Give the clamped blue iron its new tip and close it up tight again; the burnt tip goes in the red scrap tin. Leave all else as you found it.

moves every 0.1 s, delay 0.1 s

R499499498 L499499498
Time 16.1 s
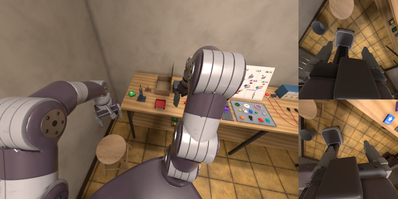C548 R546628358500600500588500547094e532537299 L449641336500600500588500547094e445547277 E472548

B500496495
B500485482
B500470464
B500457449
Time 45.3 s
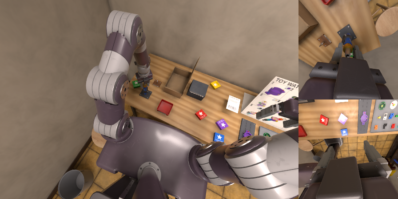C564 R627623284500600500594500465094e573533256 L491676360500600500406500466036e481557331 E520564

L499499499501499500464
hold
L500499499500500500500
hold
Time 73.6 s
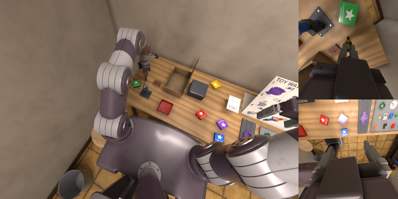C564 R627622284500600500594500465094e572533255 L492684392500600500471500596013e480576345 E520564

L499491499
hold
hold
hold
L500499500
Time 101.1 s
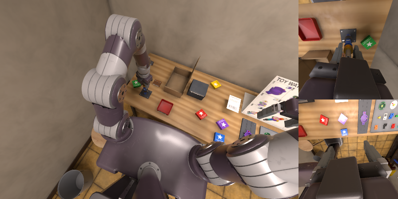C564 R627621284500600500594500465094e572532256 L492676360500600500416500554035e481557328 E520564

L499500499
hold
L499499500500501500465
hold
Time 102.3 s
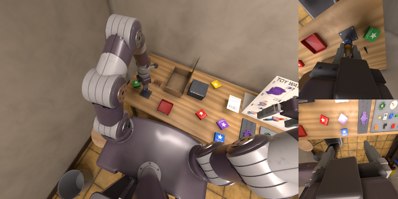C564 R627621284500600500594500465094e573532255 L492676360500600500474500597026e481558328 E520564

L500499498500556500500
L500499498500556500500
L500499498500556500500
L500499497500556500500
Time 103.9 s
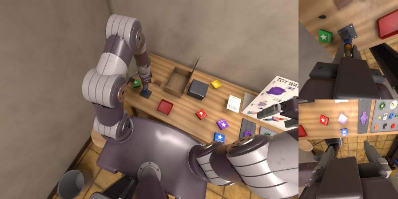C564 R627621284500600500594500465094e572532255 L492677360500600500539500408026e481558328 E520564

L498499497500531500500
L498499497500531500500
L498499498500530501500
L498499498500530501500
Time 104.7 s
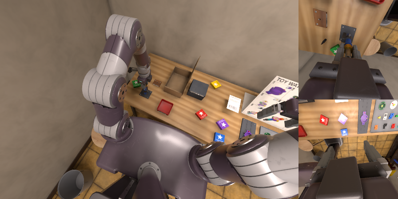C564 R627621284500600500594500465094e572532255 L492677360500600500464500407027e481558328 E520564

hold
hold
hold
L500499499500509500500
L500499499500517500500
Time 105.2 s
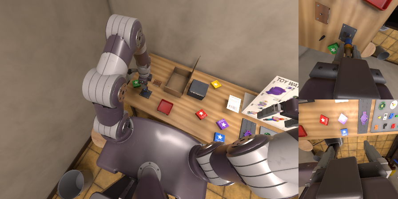C564 R627621284500600500594500465094e572532255 L492677360500600500472500404026e481558329 E520564

L500499499500521500500
L500499499500522500500
L500499499500522500500
L499499499500521500500
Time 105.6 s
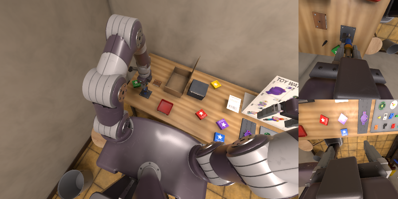C564 R627621284500600500594500465094e572532256 L492677360500600500446500416027e481558329 E520564

L499499500500514500500
hold
hold
L499499499500507500500
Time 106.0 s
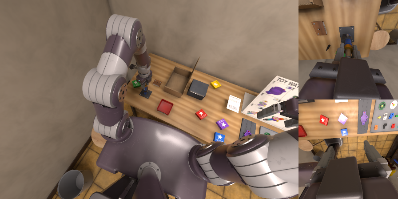C564 R627621284500600500594500465094e572532256 L492677360500600500434499425026e481558329 E520564

L499499499500513500500
L500499499500511500500
hold
hold
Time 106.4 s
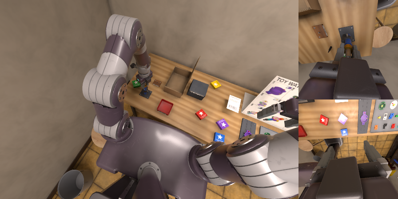C564 R627621284500600500594500465094e572532256 L492677360499600500425499434026e481558329 E520564

hold
hold
L499499499500500500514
hold
hold
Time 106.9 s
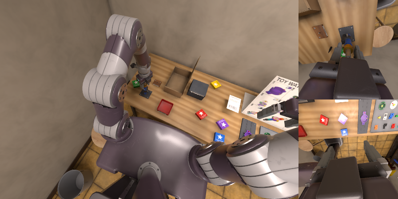C564 R627621284500600500594500465094e572532256 L492676360499600500425499434040e481558329 E520564

L500500499
L500498499
L499489499
L499478499
L499464500
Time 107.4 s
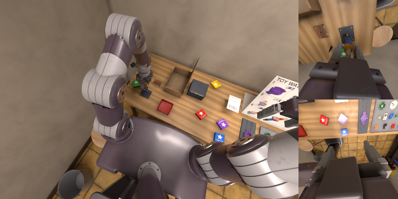C564 R627621284500600500594500465094e572532255 L492672360499600500425499434040e480555326 E520564

L499454501500500500494
L500452506500497500500
L501458516500492500500
L502477532500484500500
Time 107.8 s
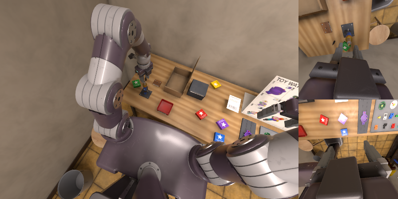C564 R627621284500600500594500465094e572532256 L492654363500600501428500430034e477546319 E520564

L503499545499478500500
L503515550499473500500
L503523549500471499500
L503532540501469499500
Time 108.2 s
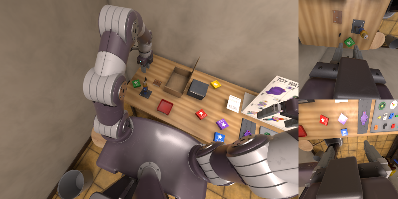C564 R627621284500600500594500465094e572532255 L494658382500600499457499410034e479555331 E520564

L502541530501468500500
L501547518502469500500
L500550509502473500500
L500546503501480500500
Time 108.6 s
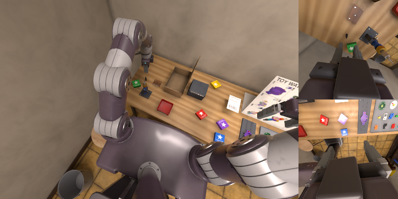C564 R627621284500600500594500465094e572532255 L494676391500600499498499400034e481570342 E520564

L500540500501488500500
L500529499
L499519499501498499500
L499508500
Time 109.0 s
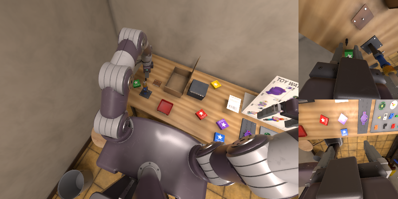C564 R627621284500600500594500465094e572532255 L494689391500600499509499400034e482579346 E520564

hold
hold
hold
hold
L497509501
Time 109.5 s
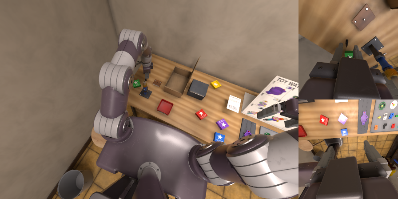C564 R627621284500600500594500465094e572532255 L494690391500600500509500400034e482580347 E520564

L494518502
L494526501
L496527501
L498524500
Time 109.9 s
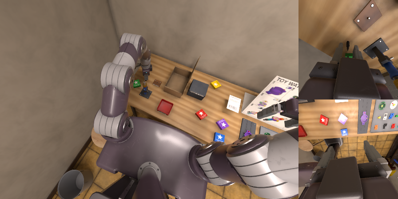C564 R627621284500600500594500465094e572532255 L493699392500600499509499400034e482588349 E520564

L499516499
L500508499
hold
hold
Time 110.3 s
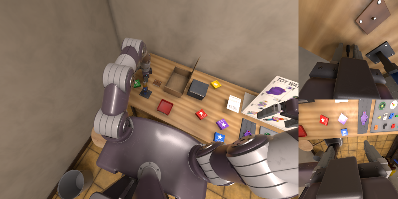C564 R627621284500600500594500465094e572532255 L493704392500600500509500400034e482592350 E520564

L499499499500500500466
hold
hold
hold
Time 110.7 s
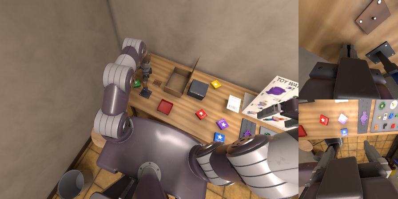C564 R627621284500600500594500465094e572532255 L493704392500600500509500400010e482592350 E520564

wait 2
L500488500500499500500
L500475500500496500500
L500461498500494500500
L501452495500492500500
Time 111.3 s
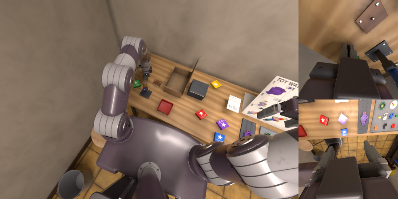C564 R627621284500600500594500465094e572532255 L493698392500600500513500401010e481584348 E520564

L505448488500490500500
L511452479500488500500
L517461469501488498500
L523472460501488497500
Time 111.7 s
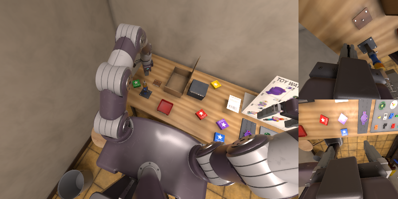C564 R627621284500600500594500465094e572532255 L496678386501600502528502404010e483567339 E520564

L526484455502489496500
L527494452502490496500
L527501451501491495500
L527505451501491495500
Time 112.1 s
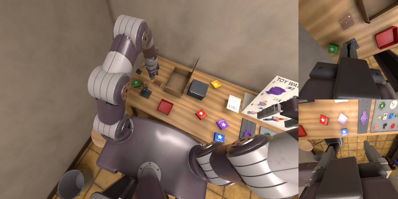C564 R627621284500600500594500465094e572532256 L507672368505600506542503409010e487557327 E520564

L527510453503491493500
L528514453504491492500
L526517455505491491500
L525520457505491490500
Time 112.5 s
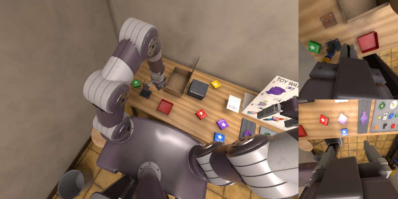C564 R627621284500600500594500465094e572532256 L518677349513598512554503416010e494558317 E520564

L522520462505492490500
L518519467504494491500
L513514477502496493500
L509509485501497495500
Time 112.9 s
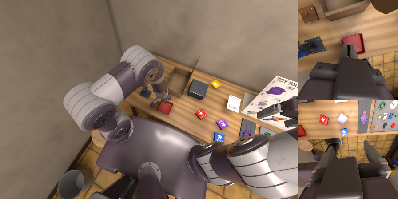C564 R627621284500600500594500465094e572532256 L527685335523595521563502422010e490569302 E520564

L504504493
L501501497
hold
hold
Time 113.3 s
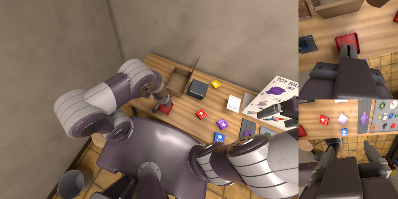C564 R627621284500600500594500465094e572532256 L529687332526594522564500423010e489571299 E520564

L500504500
L501509500
L502512500501500500500
L503513500
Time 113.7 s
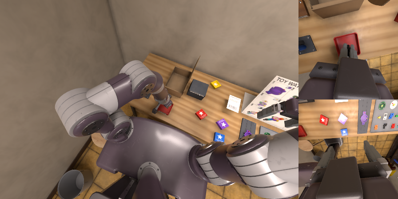C564 R627621284500600500594500465094e572532256 L529690332525594522564500423010e490574300 E520564

L505520499500500499500e511517506
L505526499e513520508
L504523499e510519508
Re501499499 L503515500e514509512
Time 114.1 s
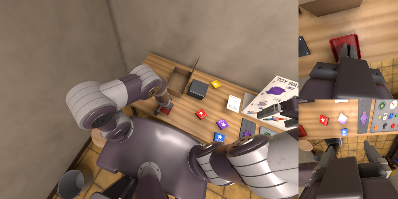C564 R627621284500600500594500465094e572532256 L531700332525594522565501424010e495581303 E520564

L501507500e511503510
L500502499500500500516
hold
hold
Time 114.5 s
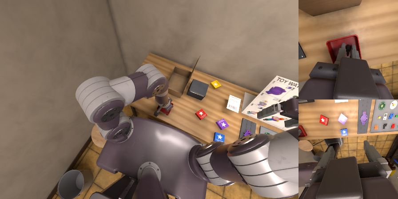C564 R627621284500600500594500465094e572532256 L532702332526594522564500424026e498582305 E520564

hold
hold
hold
hold
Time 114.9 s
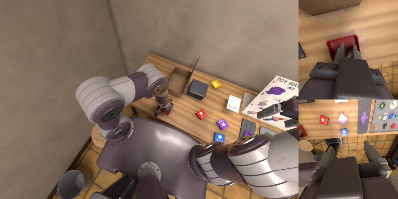C564 R627621284500600500594500465094e572532256 L532702332526594522564500423026e498582305 E520564

hold
hold
hold
hold
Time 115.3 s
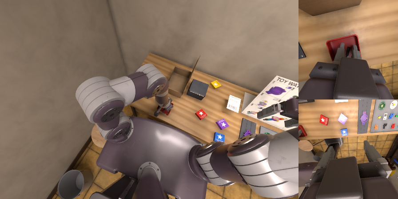C564 R627621284500600500594500465094e572532256 L532702332526594522564500423026e499582305 E520564

hold
hold
hold
Re500500499 L499489500e499490500
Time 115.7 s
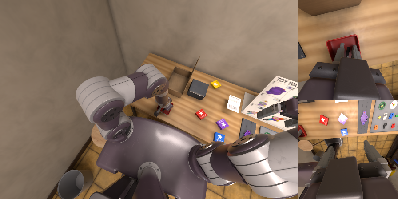C564 R627621284500600500594500465094e572532256 L532702332526594522564500423026e499582305 E520564

Re500501500 L499478500e498479500
Re500502500 L499464500e497467498
Re500502500 L499456500500500500534e492460495
Re499500500 L498453500498500502500e494457496
